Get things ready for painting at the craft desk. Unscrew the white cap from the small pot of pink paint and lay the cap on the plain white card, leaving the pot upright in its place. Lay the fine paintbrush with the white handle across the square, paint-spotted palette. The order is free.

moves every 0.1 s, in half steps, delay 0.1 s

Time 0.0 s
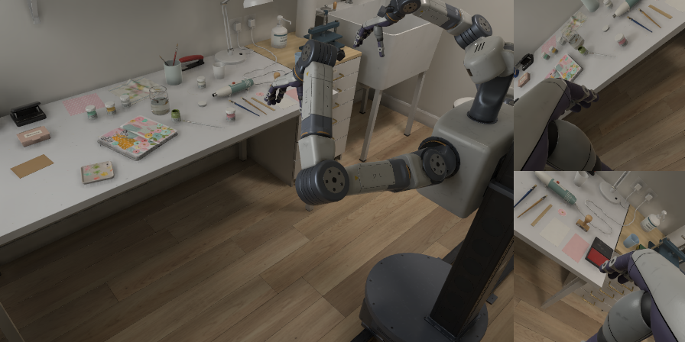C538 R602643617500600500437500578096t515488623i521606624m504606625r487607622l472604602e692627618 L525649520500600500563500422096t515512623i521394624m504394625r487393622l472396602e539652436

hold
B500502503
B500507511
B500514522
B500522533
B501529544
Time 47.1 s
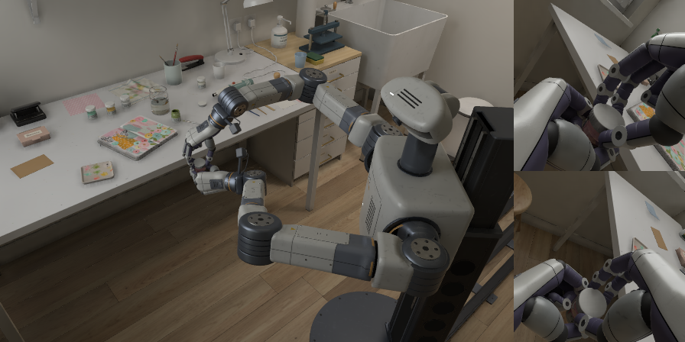C538 R456695514493600502405494469026t525524624i526569625m504561623r490543556l478542550e546658573 L453703517452522585587500549008t519473623i517446624m506454559r490457556l478458551e503671411

R501502496500482500500
R501502496500472500500
R499502497502476501500
hold
Re500496500
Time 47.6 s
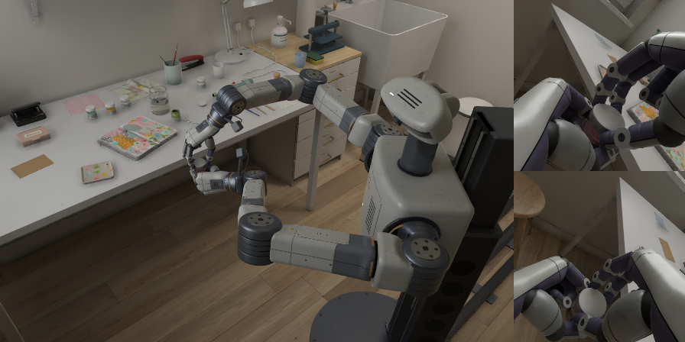C538 R456695514492600502409494459025t527525624i526569625m504561623r490543556l478542550e546659573 L454703516452522585587499550008t519473623i517446624m506454559r490457556l478458551e502672411

R501500496500494500500
hold
hold
Re503490499
Re504480498
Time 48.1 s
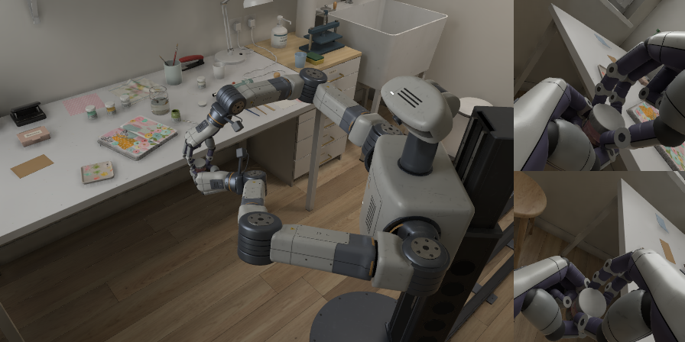C538 R456695514493600502409494459025t527525624i526569625m504561623r490543556l478542550e547657573 L454703516452522585587500550008t519473623i517446624m506454559r490457556l478458551e503671411

Re504478498
R501500496500490500500
R502502494502480501500e496520502
R504504498502478501500e492556504
R503502499500484500500e495552504
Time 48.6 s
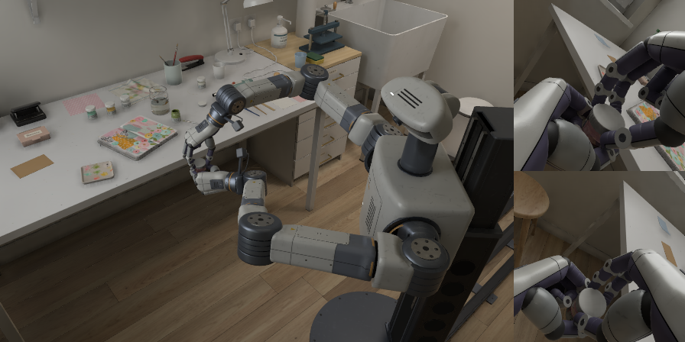C538 R456695513492600502411494455025t527525624i526569625m504561623r490543556l478542550e547656573 L454703516452522585587499550008t519473623i517446623m506454559r490457556l478458551e502671411

R503502499
hold
hold
Rt498546476m501477488 L503500502498516499500
R495500504t510544479m501472486 L504502501500524500500
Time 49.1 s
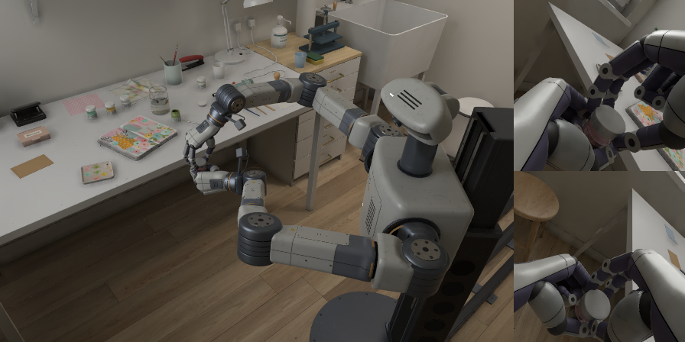C538 R457695513493600502414495449023t500528621i528563624m504569626r490543556l478542550e546662573 L454703517454523586588500547009t517474623i517446624m506454560r490457556l478458551e502671410

Rt517542481m501471485 L504502498500518500500
Rt520542481m504470484
Rt522543480m502471485 L504500498
Rt524543480i492480491m498474487
Rt519534488i493483493m498480491
